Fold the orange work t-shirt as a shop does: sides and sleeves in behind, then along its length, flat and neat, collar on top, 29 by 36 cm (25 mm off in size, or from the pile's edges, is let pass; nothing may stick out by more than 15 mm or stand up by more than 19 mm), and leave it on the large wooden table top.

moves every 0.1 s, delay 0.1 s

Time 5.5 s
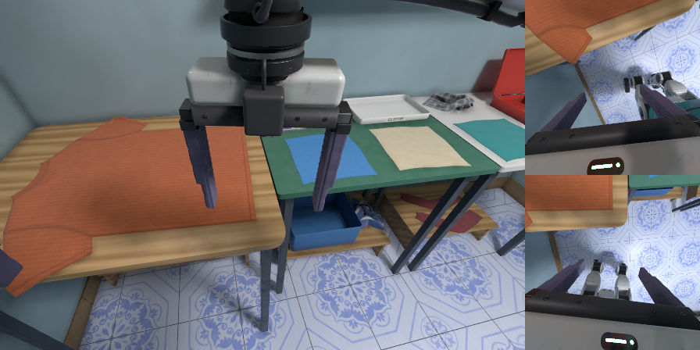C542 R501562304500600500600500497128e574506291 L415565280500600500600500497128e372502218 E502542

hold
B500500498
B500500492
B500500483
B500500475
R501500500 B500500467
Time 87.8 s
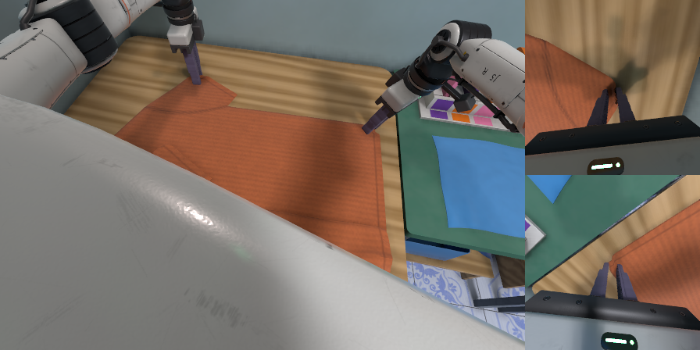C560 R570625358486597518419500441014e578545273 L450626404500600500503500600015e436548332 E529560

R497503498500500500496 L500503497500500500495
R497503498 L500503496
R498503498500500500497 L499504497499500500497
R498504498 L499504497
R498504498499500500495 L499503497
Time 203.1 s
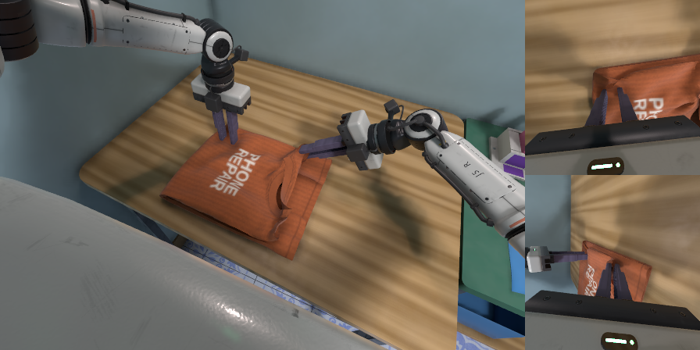C554 R525620354428561533556579474007e592571260 L476625369500600501591500458025e422529325 E524554

L499506500
L499506500
L500501501
L500500500
hold
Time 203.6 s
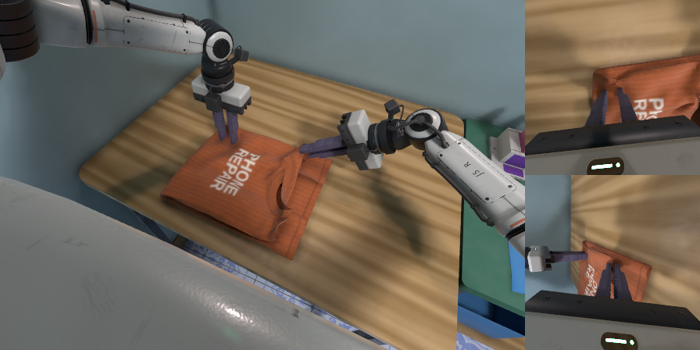C554 R525620354428561533556579474007e592571260 L476625369500600500591500458025e423529325 E524554

L499502500
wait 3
L499503500
L499505500
L499506500
L499506500
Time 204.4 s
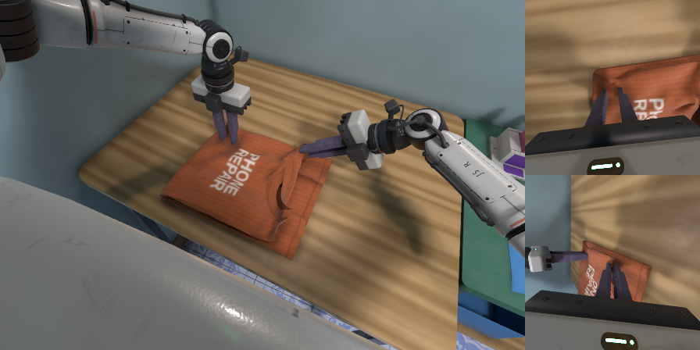C554 R525620354428561533556579474007e592571260 L476626369500600501591500458025e422529325 E524554

L499506500
L499507500
hold
hold
L499507500
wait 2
L499504499
L499499499
L499493500
L499487500
L500483500
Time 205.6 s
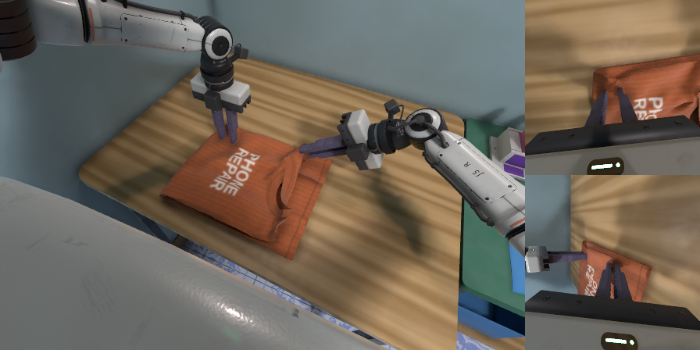C554 R525620354428561532556579474007e592571260 L476624369500600500591500458025e422528325 E524554

L500481500
L500481500
L500483499
L500487500
L500491500
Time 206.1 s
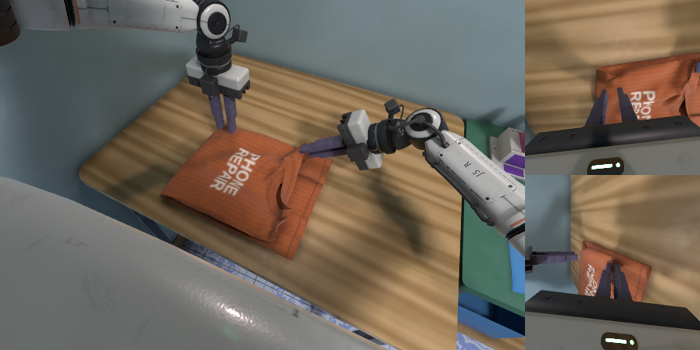C554 R525620354428561532556579474007e592571260 L476613369500600501591500458025e420524324 E524554

L500495500
hold
hold
hold
L503500500500499500503
L507500498500497500504e507496502
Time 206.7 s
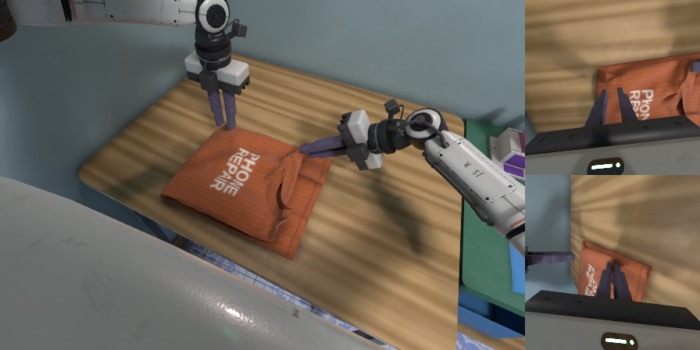C554 R525620354428561532556579474007e592571260 L476612369500600500591500459025e419524323 E524554

L510501497500496500500
L512501496500495500506
L514502496500495500500
L515502496500494500503
L516502496499493500500
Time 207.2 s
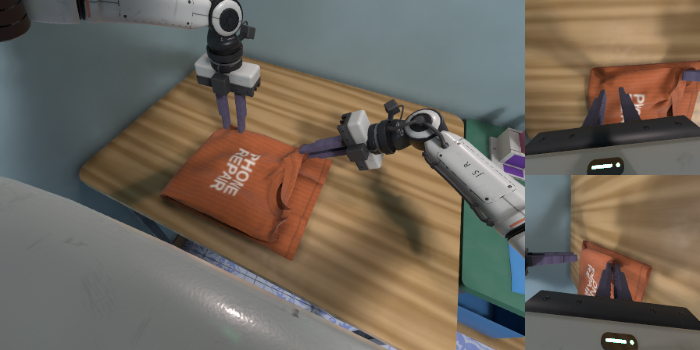C554 R525621354428561532556579474007e592571260 L482613367500600500594500466034e424523325 E524554

L516503495499493500500
L516507495500493500500
L515511496501493500500
L511514497500495500500
L507516498500496500503
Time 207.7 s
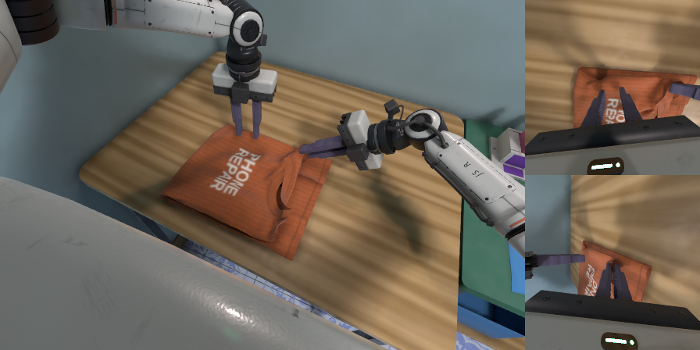C554 R525621354428561532556579474007e592571260 L491617365499600500598501479034e431524326 E524554

L504518499e505507501
L501518500e505506501
L500516500
L499513500
L499507500
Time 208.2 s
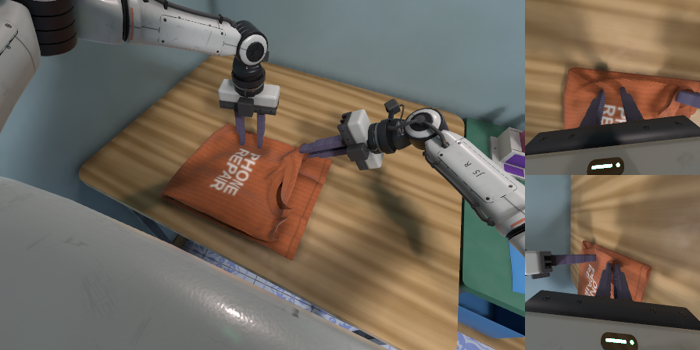C554 R525620354428561533556579474007e592571260 L492625365499600500598501482037e434528327 E524554

hold
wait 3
R500500500500500500505
hold
R500500501
hold
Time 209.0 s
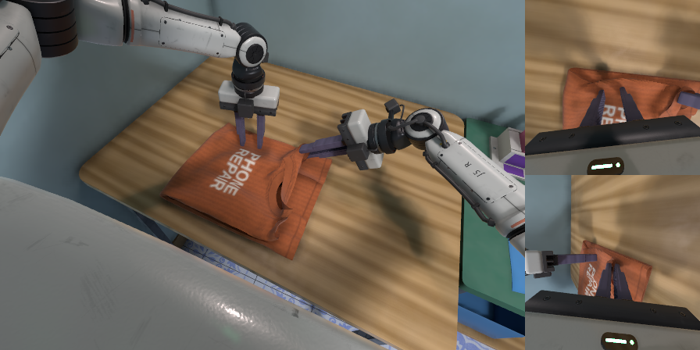C554 R525620354428561533556579474012e592571260 L492625365500600500598500482037e434529328 E524554

R499500501500500500509
R499499501
R498498501500500500509
R498497501
R498496502500500500504
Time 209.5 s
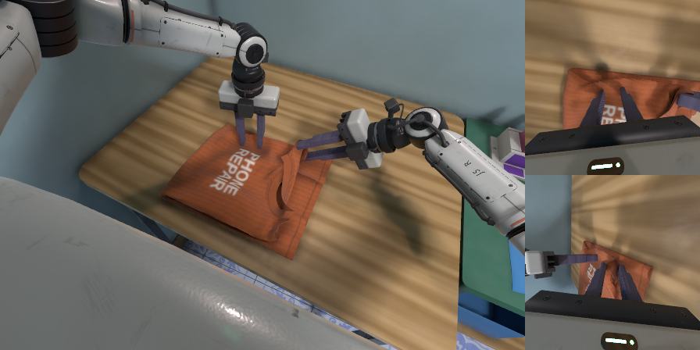C554 R525619354428561533556579475030e592570260 L492625365500600500598500482037e434529327 E524554

R499495502
R500495500
R503494499
R506494498
R508493497
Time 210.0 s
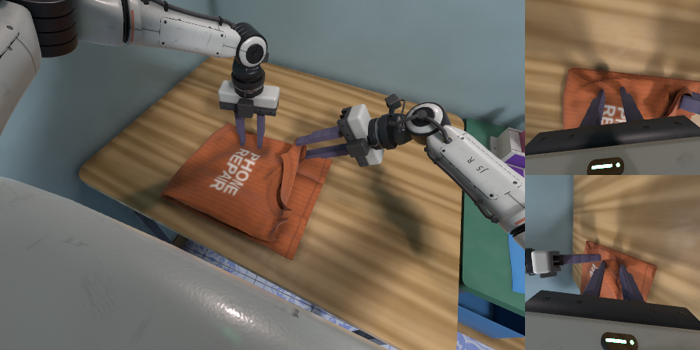C554 R525617354428561533556579475034e593569260 L492625365500600500598500482037e434529327 E524554

R510491496
R511488496
R510485496
R509483496
R508482497
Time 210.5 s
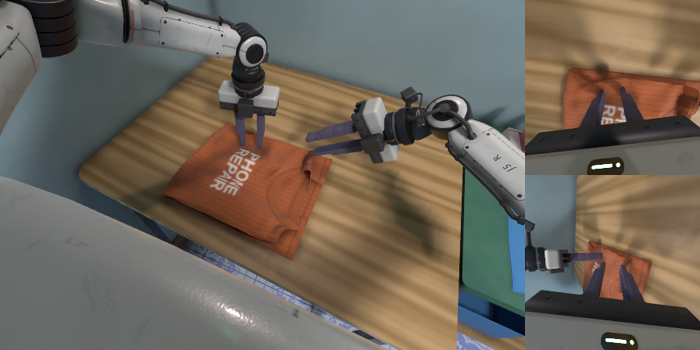C554 R530610352428561533556579475034e598567258 L492625365500600500598500482037e434529327 E524554

R506483498
R504487498
R502492499
hold
hold
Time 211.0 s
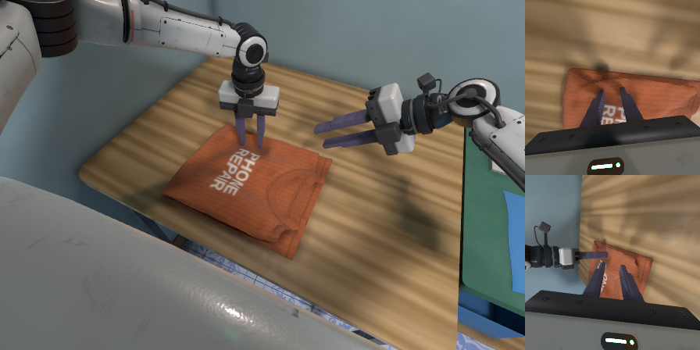C554 R533602351428561533556579475034e602564256 L492625365500600500598500482037e434529328 E524554

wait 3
R500501501
hold
hold
L499501499
L499496499
R500500501 L499491500499501500500
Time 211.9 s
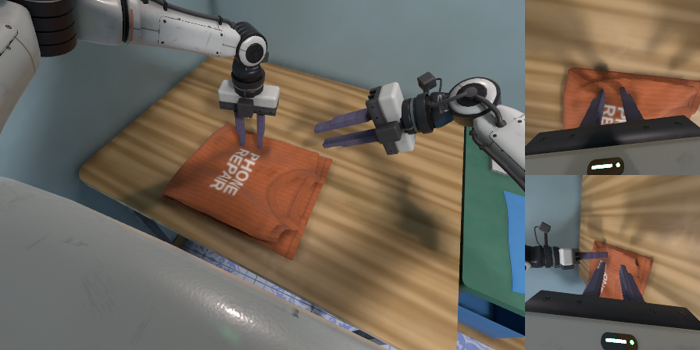C554 R533602351428561533556579475034e602564256 L492625365500600500598501482037e434528327 E524554

L499487500500502500497
L499487500500503500500
L499489500500504500490
L497491501500508500500
L495493502500511500483
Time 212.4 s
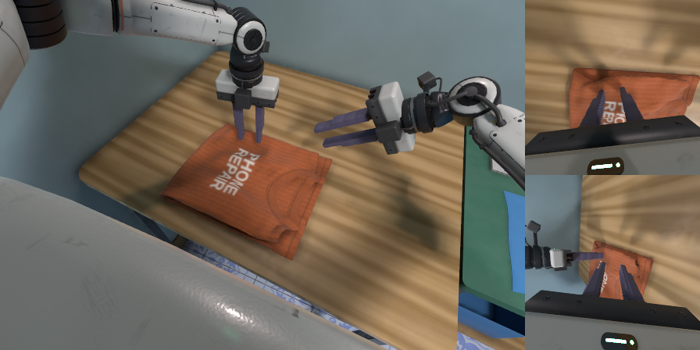C554 R533602351428561533556579475034e602564256 L491618365500600500596500474027e431525327 E524554

L495496502499512500500
L495498502500513500494e497496499
L495500501500512501500
L496501500501511501500
L496503500501510501500
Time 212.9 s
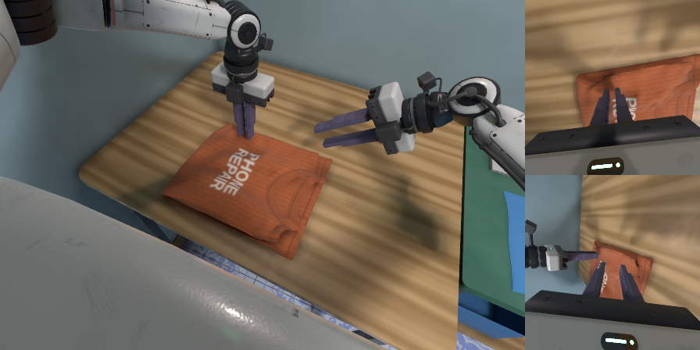C554 R533602351428561533556579475034e602564256 L489617365499600500589501454014e430525326 E524554

L497504501501509501500
L498504501500507502500
L499503500500505501500
L499502500
L499501500500501500500
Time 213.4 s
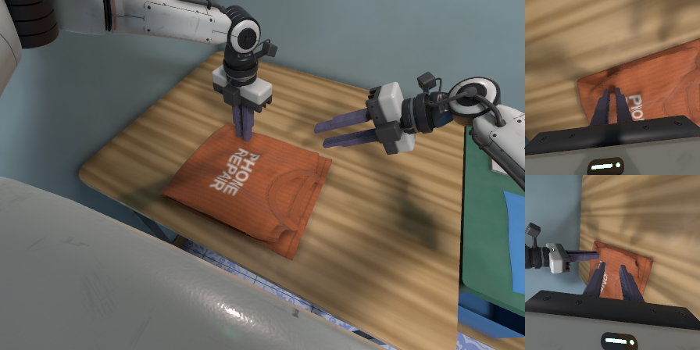C554 R533603351428561533556579474034e602564256 L487619365497600501582503442014e430525326 E524554

hold
hold
L502499500500499500500
L504498501
L506497502500499499500
L508497502500498498500
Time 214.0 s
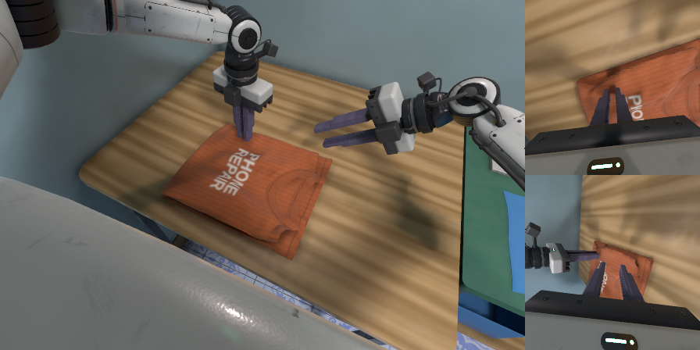C554 R533602351428561533556579475034e602564256 L488618366497600501582503443014e431526327 E524554

L509498501500497498500
L509500501500497499500
L508502502500497501500
L507504502501497502500
L505506501501498502500
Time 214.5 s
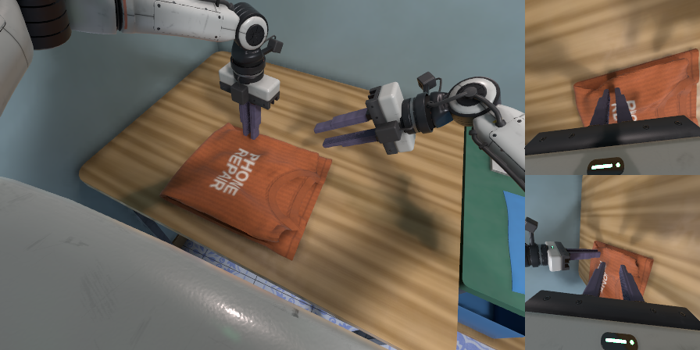C554 R533602351428561533556579475034e602564256 L492618367499600501585502447014e434526327 E524554

L502508501501499501500
L500510500
L500511500
L500510500
L500508500
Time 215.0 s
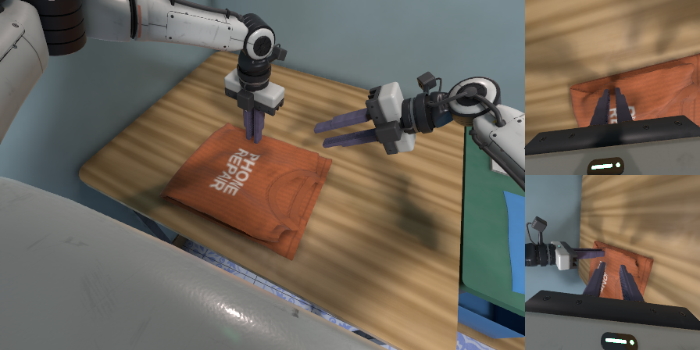C554 R533602351428561533556579475034e602564256 L494623367497600502586504449014e437529328 E524554

hold
L500502500
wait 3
L500502500
hold
L500502500
L500503500
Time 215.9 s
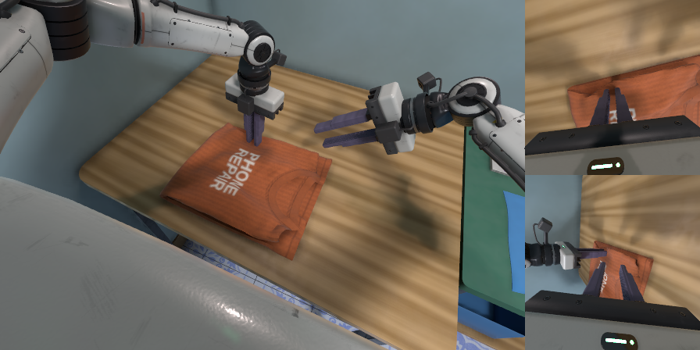C554 R533602351428561533556579475034e602564256 L494625367497600502586504449014e437530328 E524554

hold
L499502500500500500508
L499502501
L498503501500500500516
L496503502
L495503503500500500524
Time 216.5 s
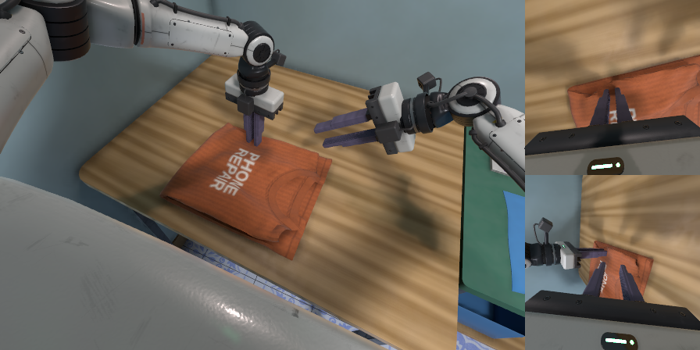C554 R533602351428561533556579475034e602564256 L494625367497600502586504449014e437530328 E524554

L496503502
L496503502499500501509
L495503502
L496503502500500500508
L494503503
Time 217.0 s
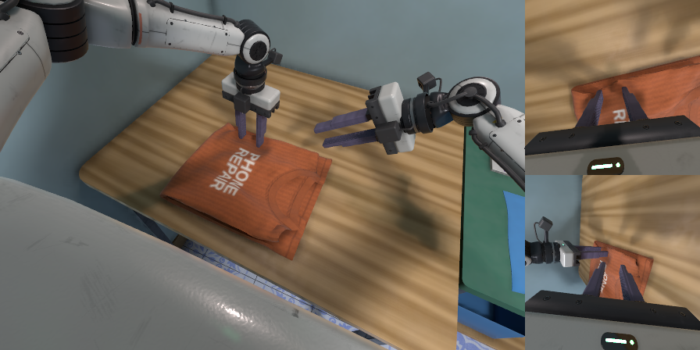C554 R533602351428561533556579475034e602564256 L491625369497600502586503449046e436530328 E524554

L495503502500500500508
L495504502
L495504502500500501508
L494503503
L495503502500500501508
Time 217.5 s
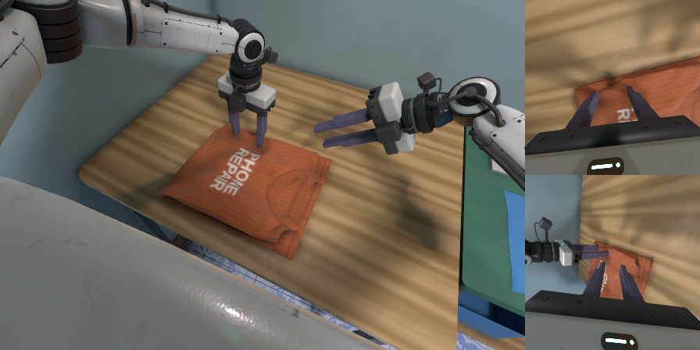C554 R533602351428561533556579475034e602564257 L489625370498600502586503449070e434531328 E524554

L494504503
L495504502500500501508
L494503503
L495504502500500501509
L494504503
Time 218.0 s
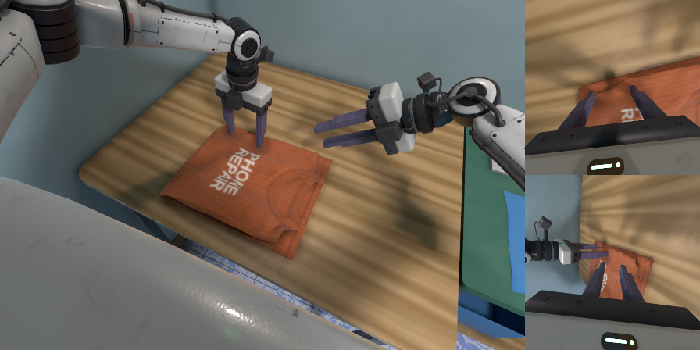C554 R533602351428561533556579475034e602564257 L487625371498600502586503449086e433531327 E524554

L495504502500500501508
L494504503
L494504502500500501508
L493504503
L495504502501500501508
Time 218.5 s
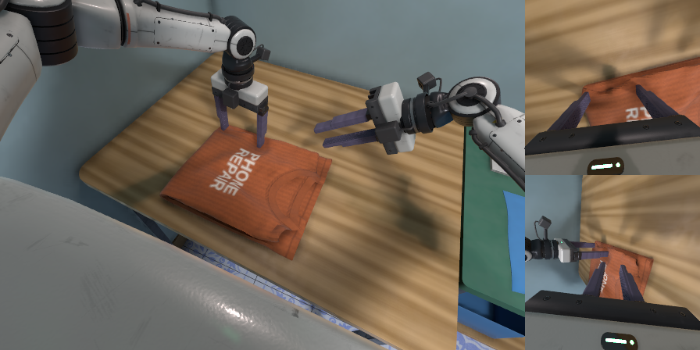C554 R533602351428561533556579475034e602564257 L485625373498600502586503449110e432531327 E524554

L494504503
L495504502500500502508
L494504503
L495504502
L494504502
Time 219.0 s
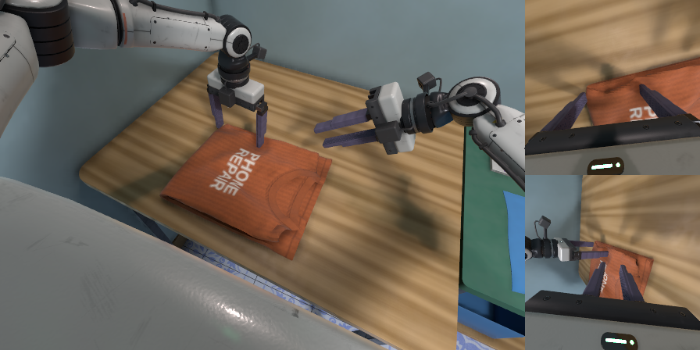C554 R533602351428561533556579475034e602564257 L483625374498600501586502449127e431532327 E524554

hold
hold
hold
R500501500499500500495
R499501501499500499500 L497502501
R497501501499500497491 L497499501
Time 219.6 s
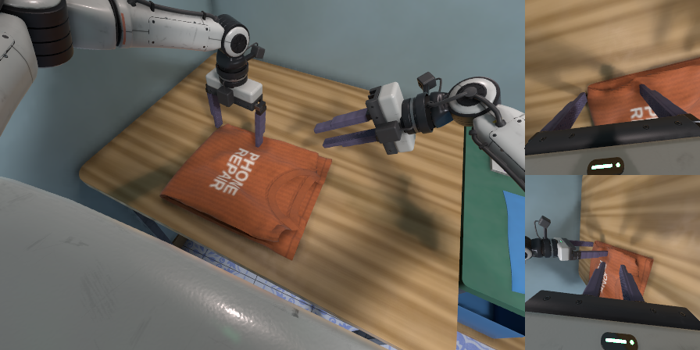C554 R533603351428562532556579474034e601563257 L482625374498600501586502449127e430532327 E524554

R495502500498500495500 L497495501501499501500
R495503500497500494495 L497493500
R495503500497500494500 L498491500
R494504500496500493496 L499489500499500500500
R494506500496500492500 L499488500
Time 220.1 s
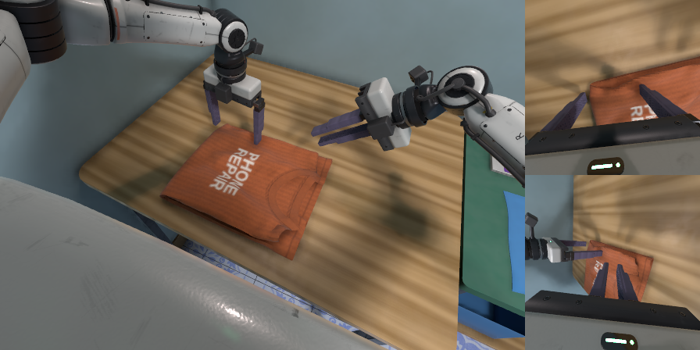C554 R531604351434569530562573471020e600560260 L481622374498600502586503449126e429530327 E524554

R494507500496500491495 L498489500500499500474
R493507500496500490500 L497491499500499500500
R493508500495500490497 L495492499499498499460
R494509500495500490500 L491492499499498499460
R494509500495500489494 L488493499500498500460
